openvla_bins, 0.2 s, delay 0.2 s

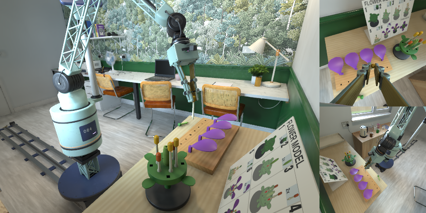R 153 -46 759, 23 97 0, -90 21 -39, 14. Camera 493, -4 -93 -37

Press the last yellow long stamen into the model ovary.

110 133 96 130 155 140 0
